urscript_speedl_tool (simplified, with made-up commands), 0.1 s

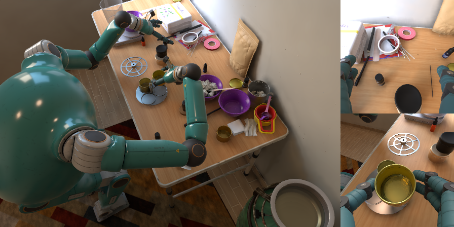R -93 909 794, -57 64 52, 68 1 74, 56, tips 0 -40 145, 12 32 146, -12 34 147. L -74 882 1048, 72 62 32, 40 0 -91, 126, tips 0 75 145, 12 -74 147, -12 -74 147. Base. Camera 1030, -4 84 55, 100 5 0

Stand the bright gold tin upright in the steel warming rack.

right: speedl(in_tool([0.010, -0.004, 0.011, 0.00, 0.00, 0.00]), a=5)
right: rq_move(171)
right: set_thumb([0.000, 0.000, 0.000])
right: set_index([0.000, 0.000, 0.000])
right: set_middle([0.000, 0.000, 0.000])
left: speedl(in_tool([0.000, 0.000, 0.000, 0.00, 0.00, 0.00]), a=5)
left: rq_move(0)
left: set_thumb([0.000, 0.000, 0.000])
left: set_index([0.000, 0.000, 0.000])
left: set_middle([0.000, 0.000, 0.000])
set_base([0.000, 0.000, 0.00])
